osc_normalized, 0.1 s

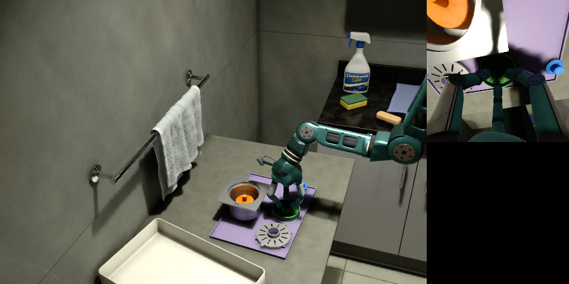R 455 94 53, 0 0 -100, -57 -82 0, 31, tips 0 -24 152, 20 12 153, -21 12 153. Camera -1 1139 1051, 47 -69 -56, -85 -52 -7

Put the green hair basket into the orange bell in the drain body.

[-0.001, 0.003, -0.030, 0.000, 0.000, 0.000, 0.58, 0.000, 0.000, 0.000, 0.000, 0.000, 0.000, 0.000, 0.000, 0.000]
